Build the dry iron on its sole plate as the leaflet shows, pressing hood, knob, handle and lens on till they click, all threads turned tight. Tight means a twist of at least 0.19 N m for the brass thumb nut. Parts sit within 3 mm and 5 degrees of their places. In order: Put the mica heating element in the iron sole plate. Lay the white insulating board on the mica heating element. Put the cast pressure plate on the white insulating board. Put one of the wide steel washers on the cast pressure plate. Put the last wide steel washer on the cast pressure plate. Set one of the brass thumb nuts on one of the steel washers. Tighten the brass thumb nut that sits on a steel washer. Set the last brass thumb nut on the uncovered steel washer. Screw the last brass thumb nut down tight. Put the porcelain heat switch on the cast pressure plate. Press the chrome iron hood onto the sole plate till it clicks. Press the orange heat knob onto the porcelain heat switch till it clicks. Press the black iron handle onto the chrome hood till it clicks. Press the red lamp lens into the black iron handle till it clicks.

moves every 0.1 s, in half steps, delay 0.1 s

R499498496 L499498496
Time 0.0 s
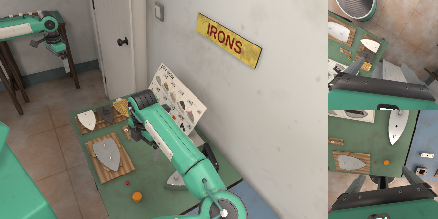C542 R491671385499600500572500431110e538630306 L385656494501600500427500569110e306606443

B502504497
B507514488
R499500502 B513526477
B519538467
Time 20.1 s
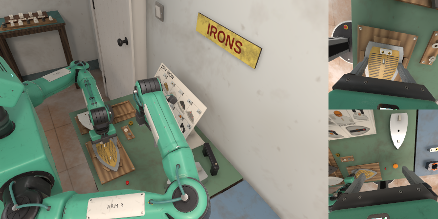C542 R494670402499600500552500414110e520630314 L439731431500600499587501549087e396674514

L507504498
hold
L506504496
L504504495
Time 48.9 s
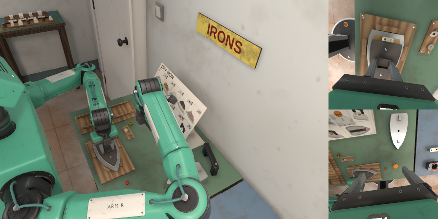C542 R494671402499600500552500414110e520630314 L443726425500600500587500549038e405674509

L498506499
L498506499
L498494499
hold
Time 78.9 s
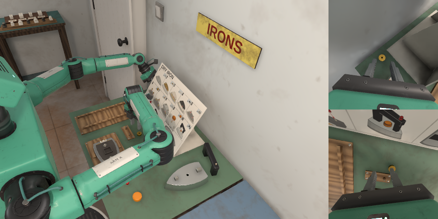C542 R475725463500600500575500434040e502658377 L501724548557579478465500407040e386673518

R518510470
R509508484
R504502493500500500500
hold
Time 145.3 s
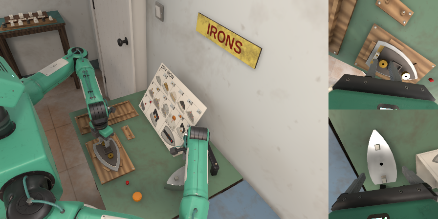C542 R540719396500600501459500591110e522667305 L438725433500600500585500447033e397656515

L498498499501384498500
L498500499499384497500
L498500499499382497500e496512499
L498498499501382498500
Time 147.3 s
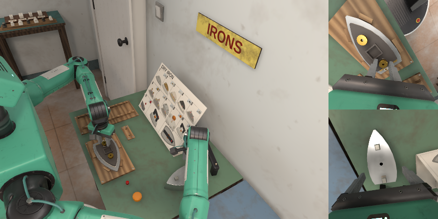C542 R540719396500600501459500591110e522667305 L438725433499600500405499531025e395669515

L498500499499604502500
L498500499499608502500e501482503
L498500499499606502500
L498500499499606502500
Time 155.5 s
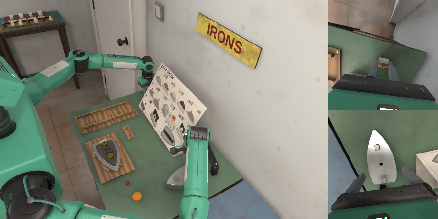C542 R540719396500600500459500591110e522667305 L485733544500600500582500557028e397660515

L497444497
L496420494
L492410487e495458503
L488406477
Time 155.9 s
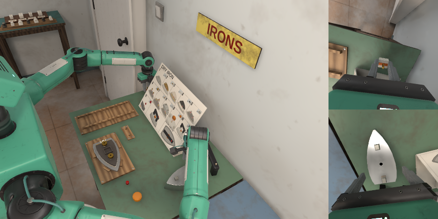C542 R540719396500600500459500591110e522667305 L484723543500600500582500557028e395656516

L481410467
L467422445500502500500
L456438421
L446466402e443480513
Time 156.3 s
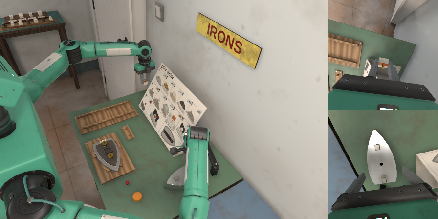C542 R540719396500600500459500591110e521667305 L480704536501600501583499556028e388647518

L440492392497502501500
L440508388
L443514385499502502500
L447514384500502500500e478502503
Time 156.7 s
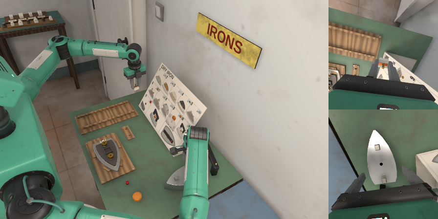C542 R540719396500600501459500591110e522667305 L468701514500600500583500556028e375645521

L450514383e482500503
L452514381497502501500e500502500
L457514379e513500498
L462512376500502500500
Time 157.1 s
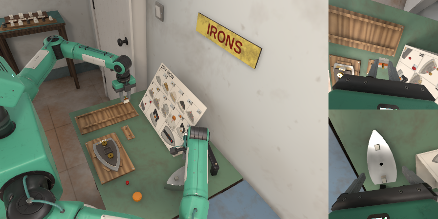C542 R540719396500600500459500591110e522667305 L457704489500600500584500554028e370645522

L467512376500502500500
L471512375
L474514374498502499500
L476514372
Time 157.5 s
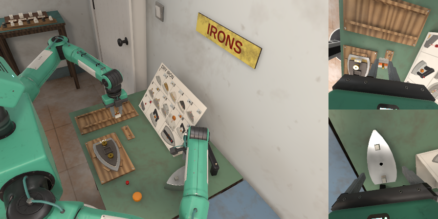C542 R540719396500600500459500591110e522667305 L450706462500600501584499554028e378644521

L478514375500502500500e593498473
L481518391e593498465
L484522408497502501500e578506468
L486526428497502501500
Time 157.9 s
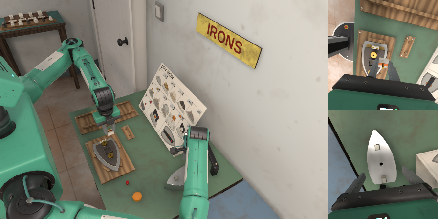C542 R540719396500600501459500591110e522667305 L445710436500600501585499552028e397644515

L490530448
L493536470
L495538488
L497524497
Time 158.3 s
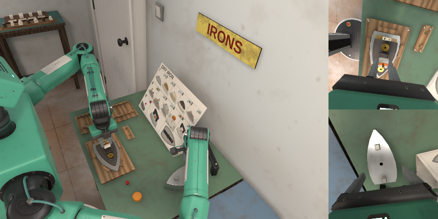C542 R540719396500600501459499591110e522667305 L443717425500600500586500552028e408648509

hold
hold
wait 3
L497500501
hold
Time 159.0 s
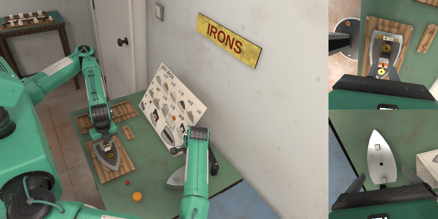C542 R540719396500600501459499591110e522667305 L442720424500600500586500552028e408650509

hold
hold
L497500501
L497506501501502498500
L499510502
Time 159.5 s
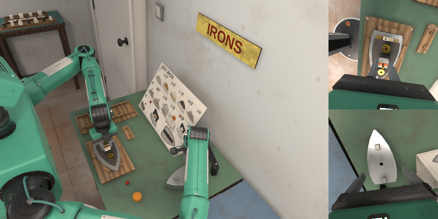C542 R540719396500600501459499591110e522667305 L442720425500600500586500551028e408650509

L499510502
L498508499
L498508499
L498510499
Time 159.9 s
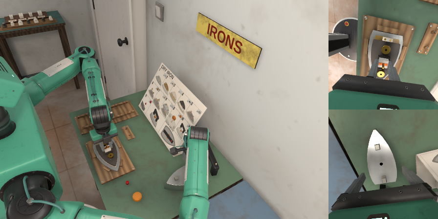C542 R540719396500600501459500591110e522667305 L442723425500600500586500551028e408652510

L498510499
L498510499
L498510499
L498498499
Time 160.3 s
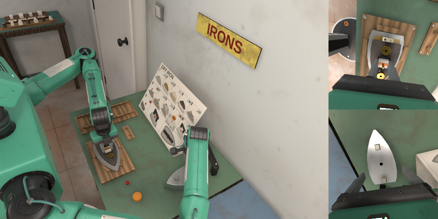C542 R540719396500600501459499591110e522667305 L442725425500600500586500551028e408653509

hold
hold
hold
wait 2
R499510497 L498498499500500500511
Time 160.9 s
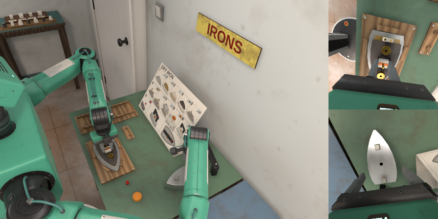C542 R540719396500600501459499591110e522667305 L442725425500600500586500551028e408653509

R499522497
R499526496
R499522496 L498496499
R499522497 L498476499
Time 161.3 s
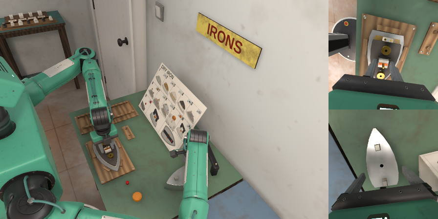C542 R540724396500600501459500591110e521669305 L442725425500600500586500551039e408653509

R498522499 L497450501
R497520501 L501430515
R497518501 L508424532
R498510499 L518438561
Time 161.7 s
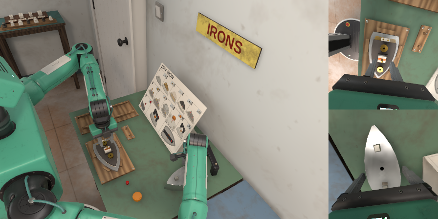C542 R540729396500600501459499591110e521671305 L443713427500600500586500551039e406648510

R498502499500502500478 L526456582
L525474580
L518488562
L510496535500500500500e479496506
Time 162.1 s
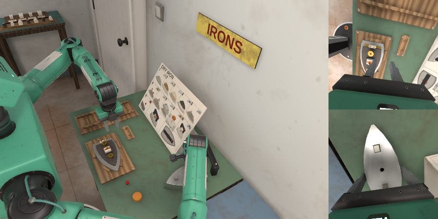C542 R540730396500600500460500592101e521672305 L449705443500600500586500551039e393643516

hold
hold
hold
hold
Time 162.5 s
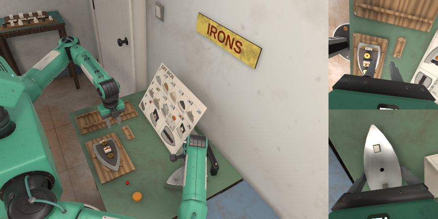C542 R540730396500600500460500592101e521672305 L450705446500600500586500551039e390643517

hold
R489478503 L507496523
R475458506500496500500 L517492552
R446454516500478500500 L525492584
R418462526500460500500 L534492603
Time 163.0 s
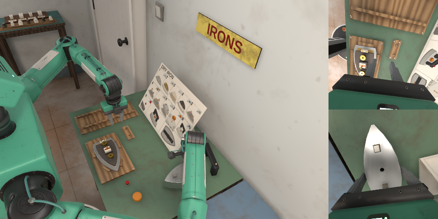C542 R537725397500600501457499590101e521670305 L453704453500600500586500551039e387643518

R397468534498446499500 L536492609
R385472536498440499500 L532492601500500500500
R381472537500440500500 L525492580e487498502
R381472537500442500500 L517494552
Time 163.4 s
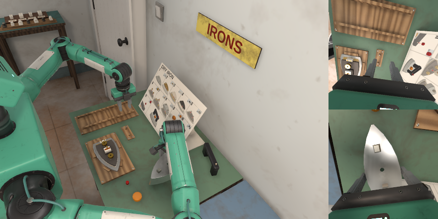C542 R514718405501600500424500565101e522668311 L460703476500600499586500551039e379645521

R381472537499442502500 L507494523
R381474537499442502500
R381474537500444500500e492488584 L500498500
R381474537500444500500e488486589
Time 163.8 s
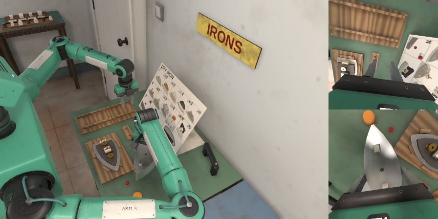C542 R488713413500600500404500527101e522667326 L462702481500600500586500551039e377645521

R381472537499442502500e482488595
R381476535499442502500e477488596
R386480534500442500500
R393488532500440500500
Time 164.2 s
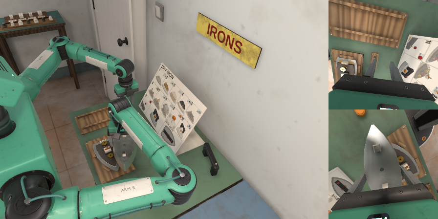C542 R463708422500600500401500483101e518663346 L462703482501600500586500551039e377644521

R412502524502450501500
R436518517501464503500
R456532511499480502500 L499498496
R470540509500494500500
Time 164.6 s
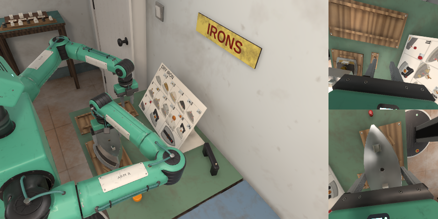C542 R445710428500600500413500451101e511663363 L462702482501600500586500551039e377644521

R482544505
R491538501
R497522497
R499506497
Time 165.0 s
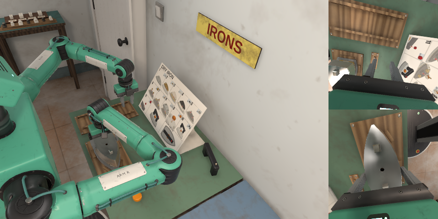C542 R442719429500600500413500450101e509669366 L462702481501600500586500551039e377644521

hold
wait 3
L501498496
R499496496 L502498494
hold
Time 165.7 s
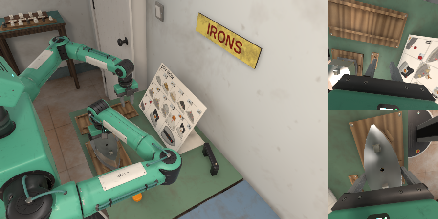C542 R442719429500600500413500450101e509669366 L462702481501600500586500551039e377644521

R501498496 L499496496
hold
hold
R499500497
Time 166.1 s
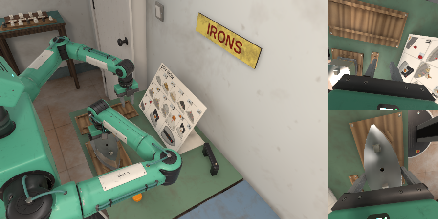C542 R442719429500600500413500450101e509669366 L462702481501600500586500551039e378644521

R498502499
R498506499
R499508497
R499508497
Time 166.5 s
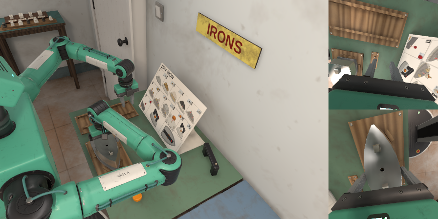C542 R442721429500600500413500450101e509670366 L462702481501600500586500551039e378644521

R499508497
R499508497
R499508497
R501510496
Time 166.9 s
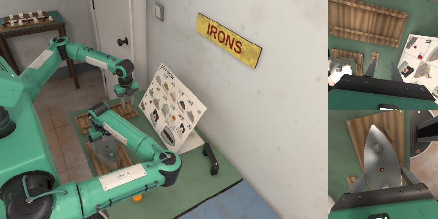C542 R442723429500600500413500450101e508671366 L462702481501600500586500551039e378644521

R501510496
R499508497
R499508497
R499512497
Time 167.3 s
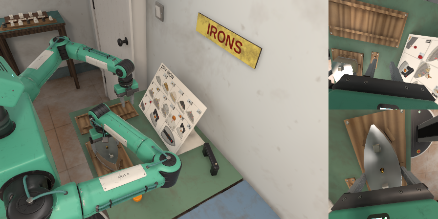C542 R442725429499600500413499450101e508672365 L462702481501600500586500551039e378644521

R501516498
R501522498
R501526498
R501530498
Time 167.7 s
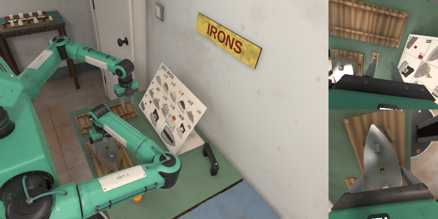C542 R442725429499600500413499450101e508673365 L462702481501600500586499551039e378644521

R501536498
R500498500500500500500
hold
hold
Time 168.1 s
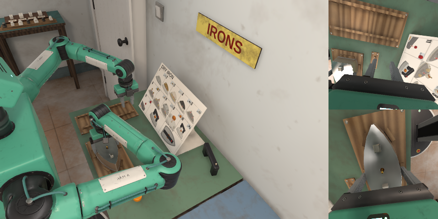C542 R442725429498600500413499451101e509673365 L462703481500600500586500551039e378645521

hold
hold
hold
R499496497501498498500
hold
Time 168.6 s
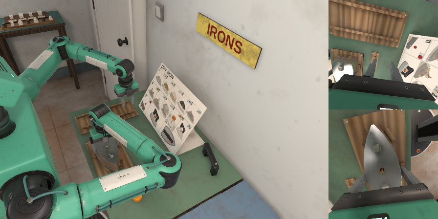C542 R442725429499600500413499451101e509673365 L462702481501600500586500551039e378644521

hold
R499492497
hold
hold
R499498497500500500500
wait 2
L499500497
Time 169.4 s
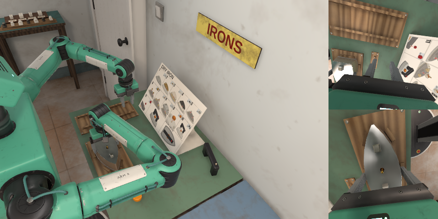C542 R442725429499600500413499450101e508673365 L462702481501600500586500551039e378644521

R499498497500500500510
hold
hold
hold
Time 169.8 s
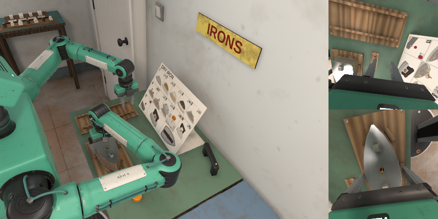C542 R442725429499600500413499450110e508672365 L462702481501600500586500551039e378644521

R501498496
R501474496
R499446496
R504424489
R513414479
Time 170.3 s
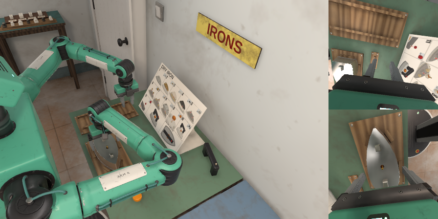C542 R442717428499600500413499450110e509669366 L462702481501600500586500551039e378644521

R534432452501504498500
R553464422501510498460
R567498404500512500460
R573522398500512500460
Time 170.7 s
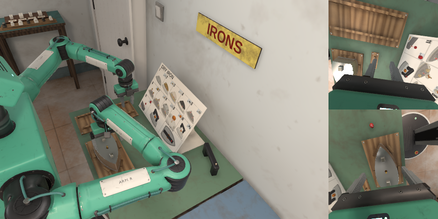C542 R451706417500600500411500454095e515662356 L462702481501600500586500551039e378644521

R575536398500512500472
R573540398498512499500
R573540398498512499500
R573540398500512500500
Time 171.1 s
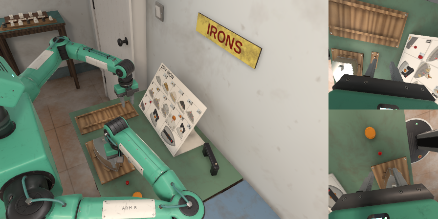C542 R467713394500600500407500463057e522666325 L462702481501600500586500551039e378645521

R566538408500512500500
R555536421498512499500
R542534442499508497500
R528532461
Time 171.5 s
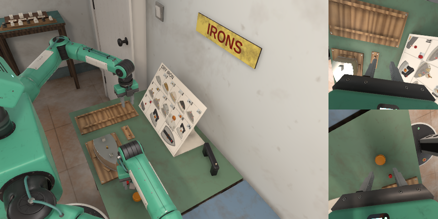C542 R481722375500600500404500471057e519670294 L462702481501600500586500551039e378645521

R513522479
R504506493500500500500
hold
hold
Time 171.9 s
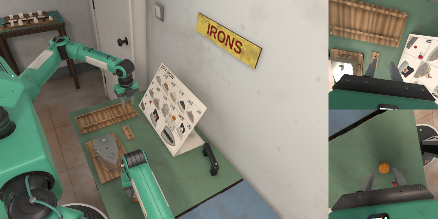C542 R483726372500600500404500471057e517671286 L462702481501600500586500551039e378645521

hold
hold
R498500499
R497500501
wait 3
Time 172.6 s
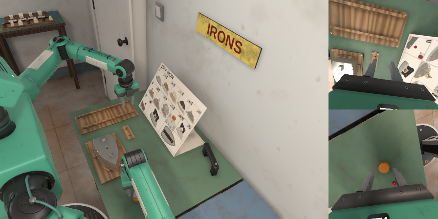C542 R483726372500600500404500471057e517671286 L462702481501600500586500551039e378645521

R496514499
R494530498
R494530498e499508502
R496522499
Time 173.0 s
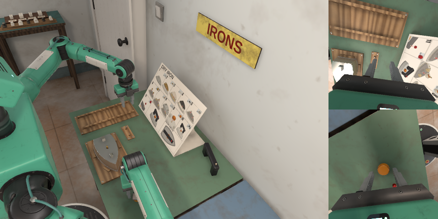C542 R483730372500600500404500472057e516673286 L462702481501600500586500551039e378645521

R498516499
R498514499
R498510499
hold
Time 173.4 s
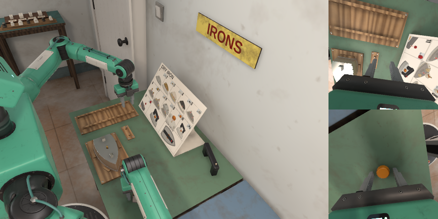C542 R482734372500600500404500471057e516674286 L462702481501600500586500551039e378645521

hold
R501498498500500500468
hold
hold
